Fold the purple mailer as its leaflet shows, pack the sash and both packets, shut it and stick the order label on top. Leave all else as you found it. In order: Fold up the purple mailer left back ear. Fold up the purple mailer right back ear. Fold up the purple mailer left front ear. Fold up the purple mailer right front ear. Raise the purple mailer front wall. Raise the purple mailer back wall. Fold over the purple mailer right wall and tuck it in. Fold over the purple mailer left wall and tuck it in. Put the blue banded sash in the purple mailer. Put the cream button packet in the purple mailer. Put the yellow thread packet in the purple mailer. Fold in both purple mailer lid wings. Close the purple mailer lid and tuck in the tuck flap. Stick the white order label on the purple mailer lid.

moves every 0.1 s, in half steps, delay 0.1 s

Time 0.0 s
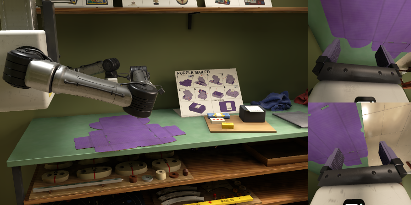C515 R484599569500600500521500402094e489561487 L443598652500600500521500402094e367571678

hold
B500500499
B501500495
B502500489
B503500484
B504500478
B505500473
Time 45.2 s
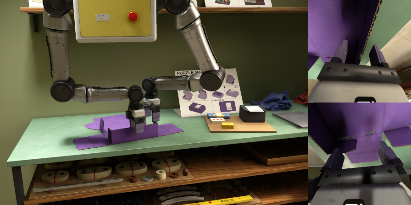C515 R497620619500600499461501592093e567559580 L479625587500600500542500409060e398569577

L500500500500502500460
L500500500500502500460
L501500497500500500460
L501500497500498500460
L499500498500500500462
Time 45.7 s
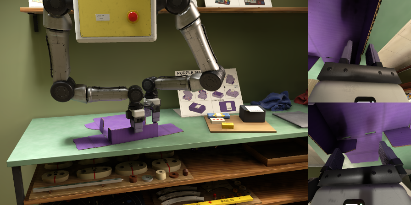C515 R497620619500600499461501592093e567559580 L479625587500600501542500409029e398569577

L500500500
hold
hold
hold
hold
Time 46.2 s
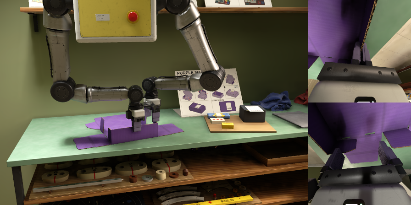C515 R497620619500600499461501592093e567559580 L479625587500600501540500409003e398569577

hold
R500504500
R488484526500498500500
R474466559501496502500
R462470586503496501500
R460492590
R464522578
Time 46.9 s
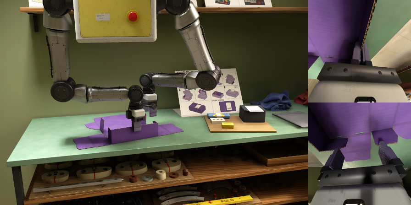C515 R491615632500600500458500591094e559560591 L479625587500600501541501409003e398569577

R472548561
R484576531
R495586508 L499502498
R506550487 L499506498
R510498482 L500508500
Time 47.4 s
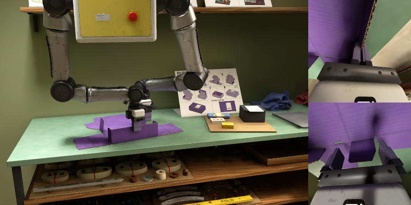C515 R486630642500600500458501591094e550562595 L479625587500600501541501409003e398569577

R511474484 L500510500
R508476483 L500514500497498499500
R508482478 L500514500
R509484477
R513486475
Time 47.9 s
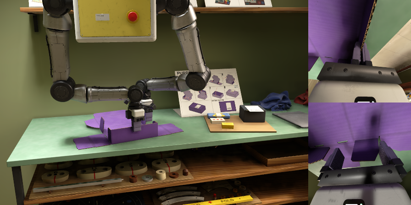C515 R488625639500600501458499591094e554561593 L479625588500600500541500409003e398569577

R513488475
R510496479
hold
R504504488
hold
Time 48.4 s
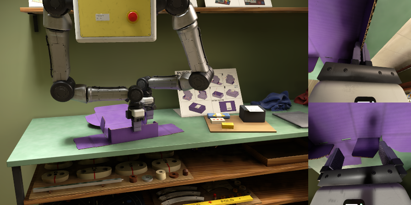C515 R489622637499600502458498591094e557561592 L479625587501600500540500408003e398569577

R506504487
R513500482496502498500
R519496474494504499500
R519496466494504499500
R517496463
R517496460
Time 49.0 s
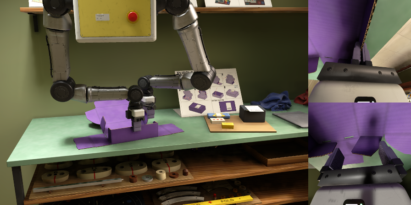C515 R491620635499600502460498592094e559560590 L479625587501600500540499408003e398569577

R519498459e516500473
R519502455
R519504452
R520510449
R523514450
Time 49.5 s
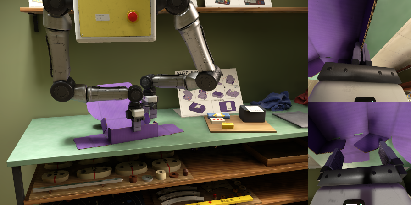C515 R494617627499600502461497592094e564560584 L479625587501600500540500408003e398569577

R520516449
R517518453
R511520469
R507520486
R504518495
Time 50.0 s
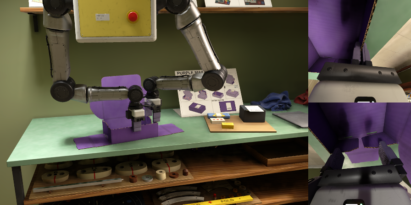C515 R498619617499600502461498592093e569558577 L479625587501600500540500408003e398569577

R504516495
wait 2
R504518495496498498478
R503518498
R503520498
hold
R503522501
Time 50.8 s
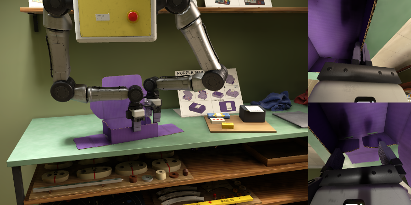C515 R498619616499600500460499592088e569558577 L479625587501600500540500408003e398569577

R500520504
hold
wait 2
R503518501502500499500 L501508497501496502540
L498498497501496502540
L492462495501488502540
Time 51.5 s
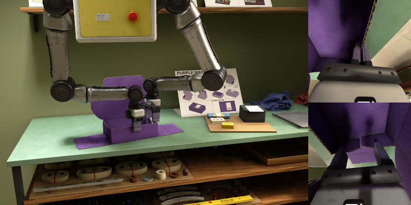C515 R498620617500600499460500592072e569559578 L479625588501600500540500408003e398569577

L481424493500480500540
L472432497500472500540
L467462500501466502540
L465486501501462502540
L466494503500462500500
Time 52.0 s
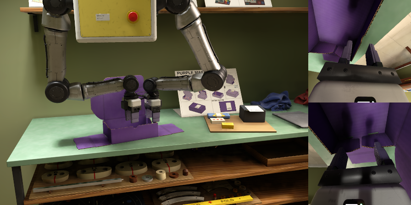C515 R498620617500600499460500592072e569559578 L473612587500600500560500420043e393569573

L464498504500464500500e470498476
L464500504500464500500
L464500504500464500500
L465498501500464500500
L466498503501464502500
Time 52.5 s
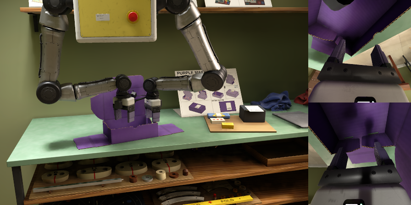C515 R498620617500600499460500592072e569559578 L464611588501600500583499444070e386569566

L466500503501464502500
L466500503500464500500
L466500505500464500500
L468502506500464500500
L471504507500464500500
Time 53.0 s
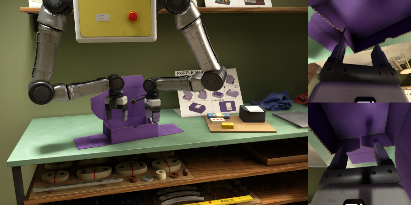C515 R498620617500600499460500592072e569559578 L455611589500600500597500475070e380567557

L471506507500464500500
L474508507500464500500e487494480
L474510507500464500500
L475510509501464502500
L475510509501464502500
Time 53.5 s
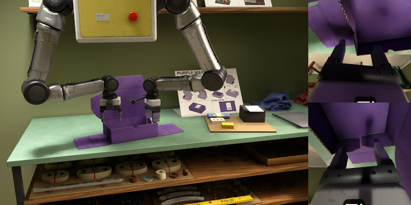C515 R498620617500600499460500592072e569559578 L448613590500600500600500508070e377566550

L475510509500464500500
L473510510500464500500
L475510509500468500500
L484506505500480500500
hold
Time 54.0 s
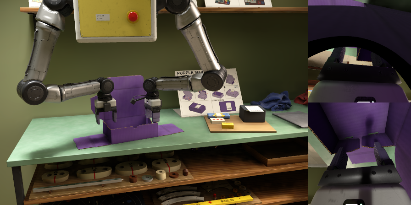C515 R498620617500600499460500592072e569559578 L442616593500600500592500539070e377565544

hold
hold
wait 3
L502534499501498502460
L504566500501498502460
L503580498500500500460e512506507
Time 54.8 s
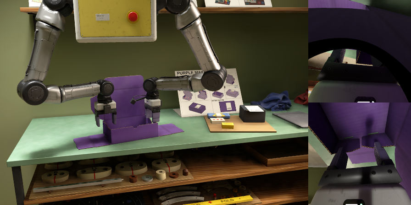C515 R498620617500600499460500592072e569559578 L442623593499600500591501541070e378565543

L500574500e509504511
L498556501e507504507
L500534500502500499460
L500520500500500500460
L499512498500500500460
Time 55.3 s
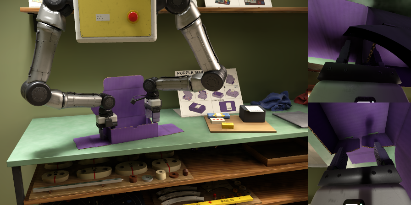C515 R498620617500600499460500592072e569559578 L442636592500600500592500540037e380566544

L499504503500500500463
L498504501
hold
hold
hold
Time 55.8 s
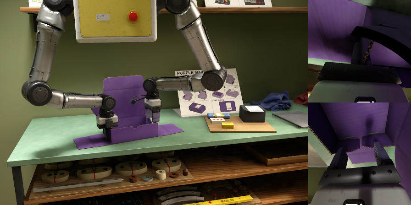C515 R498620617500600499460500592072e569559578 L443636593500600500592500540004e381566545

hold
hold
hold
hold
R512488504502506499482 L496508500
R524462508502512499500 L496510500
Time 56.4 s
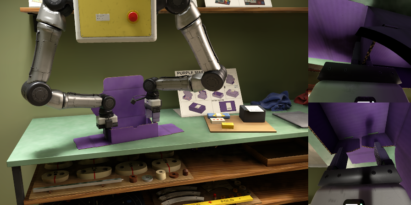C515 R498620617500600499460500592072e569559578 L443636593500600500592500540003e381566545

R534462512502522499500 L496514500
R539484513500532500500 L498516501
R541500512500538500500
R541502512500538500500
R541500512500536500500
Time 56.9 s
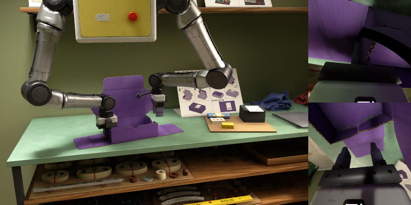C515 R508614620500600500485500599054e575555574 L442636592500600500592500540003e381566545

R544500512500536500500
R542502514500538500500
R541504512500538500500
R540504515502536499500
R540506515501536497500
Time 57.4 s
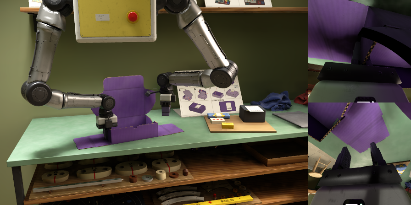C515 R518615623500600500520500598054e579553570 L442636592500600500592500540003e381566545

R537508517500538500500
R536510515500538500500
R535512518500536500500
R534512519500536500500
R534516519500538500500
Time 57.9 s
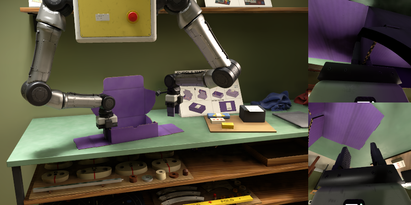C515 R528617628500600500551500586054e580553567 L442636592500600500592500540003e381566545

R534518519500538500500
R532518520500536500500
R532516520499536498500e484510494
R532518520501536497500
R532518520502536499500
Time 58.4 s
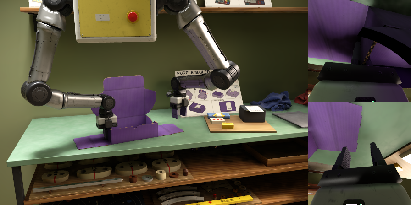C515 R535622632500600499575501566054e577555565 L442636592500600500592500540003e381566545

R532518520500536500500
R531516518500536500500
R520510513500522500500
hold
hold
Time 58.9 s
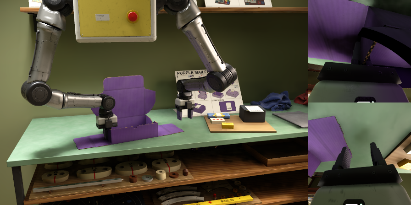C515 R543626637500600499592501540054e574557565 L442636592500600500592500540003e381566545

hold
hold
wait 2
R499532498502500499500
R499560498
R496558498
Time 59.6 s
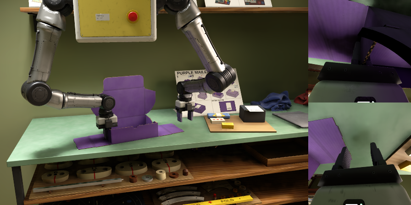C515 R542631637500600500591500540054e573557565 L442636592500600500592500540003e381566545

R499534498
R492516495
R487504494
R488494496
R489486498
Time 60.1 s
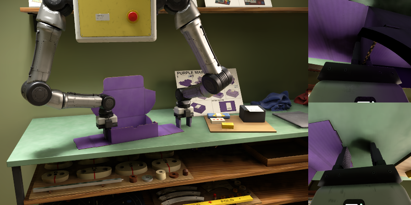C515 R541637636501600500591499540052e569560566 L442636592500600500592500540003e381566545

R488478496
R487474494
R484470494
R476464492
R461458484
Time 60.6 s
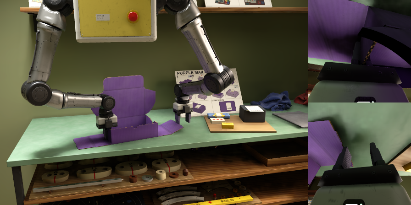C515 R539630635501600500592499540052e571559564 L442636592500600500592500540003e380566545

R448458479
R429468472
R415484464
R410510460
R422530464
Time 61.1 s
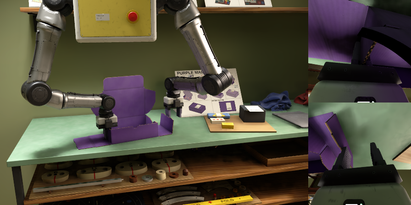C515 R522622628500600500592500540054e566561560 L442636592500600500592500540003e381566545

R438554473
R462566482
R514536503
R564500526
R596492543
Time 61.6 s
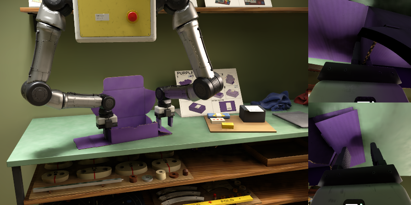C515 R516632625500600500592500540054e559564559 L442636592500600500592500540003e381566545

R597508544
R575524532
R548530519
R523520509
hold
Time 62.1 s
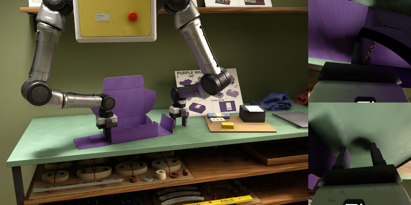C515 R535636633500600500592500540054e568560564 L442636592500600500592500540003e381566545

hold
hold
R467502486
R435504473
R435504473
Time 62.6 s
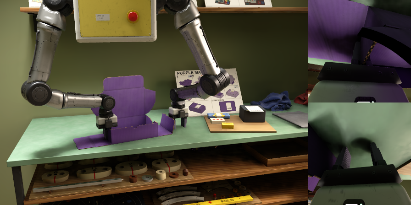C515 R531637631500600500591500540054e567561564 L442636592500600500592500540003e380566545

R461500484
R480494491497500507500
R487488494494500516500
R487484494488498526500
R484482494486498533500
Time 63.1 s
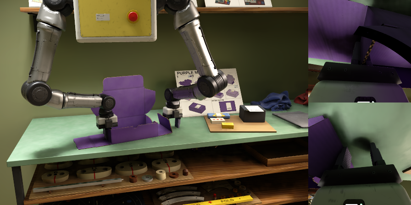C515 R524635629494600498591506540051e563563562 L443636593500600500592499540003e380566545

R476476489483500537500
R470470486484500539500
R459468481484500539500
R451472479484500539500 L496518500
R444480476483498537500
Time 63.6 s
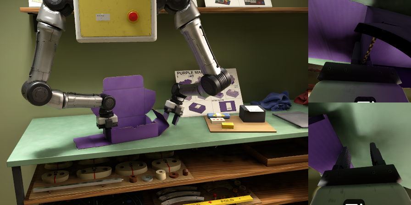C515 R519628626463592484584540537053e567561562 L443636593500600500592500540004e381566545

R447482477485498536500
R460472483487500535500
R474464488486500530500
R475466490492500517500
R468476487499500503500
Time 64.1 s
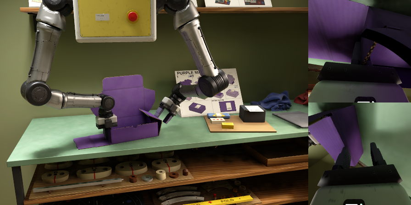C515 R508621621439574473568567530054e565562561 L442636592501600499592500540003e380566545

R459490481506500484500e483508480
R457498480514500470500
R450506477515500464500
R450510477514500463500
R463512486515500464500
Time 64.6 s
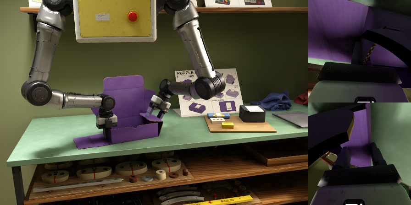C515 R496619616456588480580548535055e560564557 L442636593500600499592500540003e381566545

R481516493516500466500
R493522497515500464500
R499528498517500463500
R500532500517498463500
R503534501513498465500
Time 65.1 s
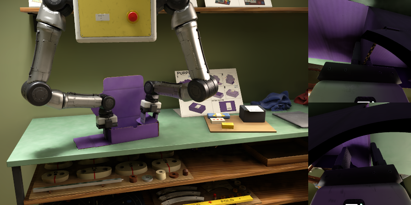C515 R492624615487599495591514540054e553566556 L442636593500600499592500540003e381566545

R501522502508500478500
hold
R503502501502500499500
hold
hold
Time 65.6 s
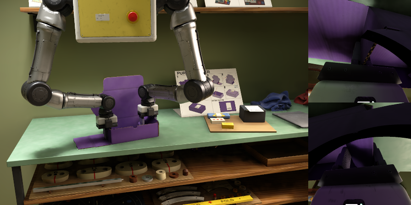C515 R492628615500600501591500541054e549568556 L442636593500600499592500540003e381566545

hold
hold
R502502499
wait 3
R508508502500500500460
R515514505500500500460
R519518507499500498460
R520516509
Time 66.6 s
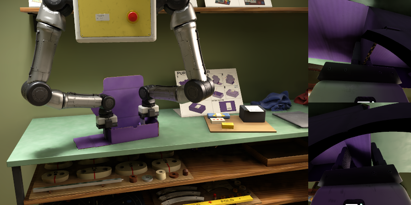C515 R494630615500600501591500540054e549568557 L442636593500600499592500540003e381566545

R520514509500500500460
R523512509502500499460
hold
R517506508
hold
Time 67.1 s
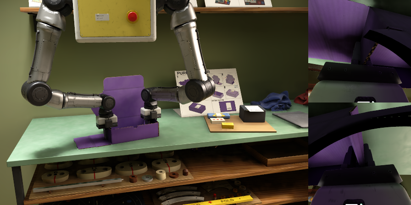C515 R496633616500600500592500540020e550567557 L442636593500600499592500540003e381566545

hold
hold
hold
hold
hold
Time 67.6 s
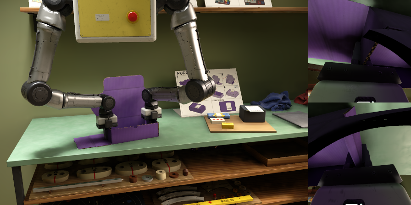C515 R497633616500600500592500540014e551567557 L443636593500600499592500540003e381566545

hold
hold
hold
hold
hold
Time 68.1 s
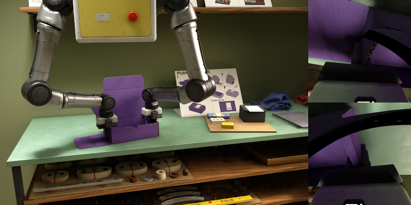C515 R497633617500600500592500540011e551567557 L443636593500600499592500540003e381566545

hold
hold
hold
hold
hold
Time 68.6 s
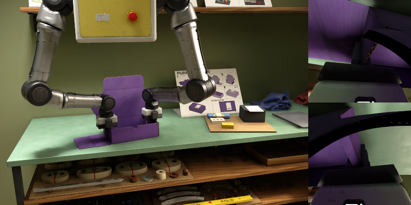C515 R497633617500600500592500540009e551567557 L443636593500600499592500540003e381566545

hold
hold
hold
R500502500500498500515 L497508499503500501540
R500502500501498497500 L497496499503498501540
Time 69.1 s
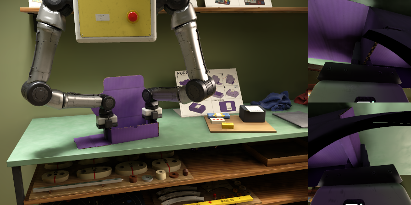C515 R498633617500600500592500540009e551567557 L443636593500600499592500540003e381566545

R504502502506498484500 L494456499503498501540
R507502503512500471500 L492414498503500501540
R507502503517500463500 L480398494501500502537e465484489
R506504501517498463500 L464408485e454480487
R504508502511498476500 L435444473e432466475
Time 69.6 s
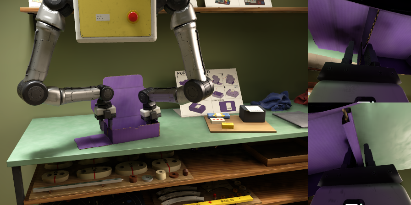C515 R499633617520598509589478539025e547568558 L440619592500600501591500541040e374563542

R504514502503500491500 L411482462e414450465
R506520501 L398506456e406440465
R507524503501500497496 L398518456
R508528502 L402530458
R506532501 L405538459
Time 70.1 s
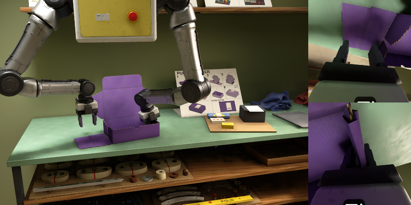C515 R500633618527596512587471539026e546568559 L419616582500600500591500541054e355551534

R503534501498500501500 L406544461
R503536501 L411540465
R502536499498500504500 L444524479
R497500502500500500500 L501498502
hold
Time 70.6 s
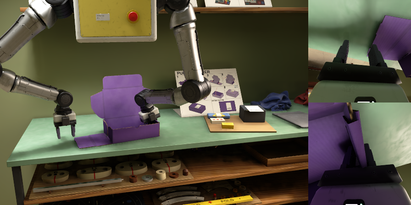C515 R499634618525596512588472539026e546569558 L397626573500600500591500541054e342538530

hold
hold
hold
R502504499
R502504499502500499496
R502504499502500499509
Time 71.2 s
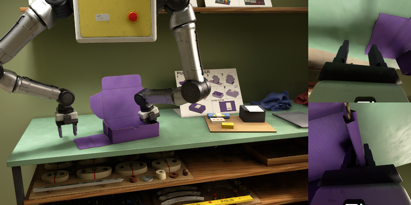C515 R499633618525596512588472539024e546569559 L400625574500600500591500541054e343539530

R502508499
R502514499
R502520499
R503524498
R503524498501500497500
hold
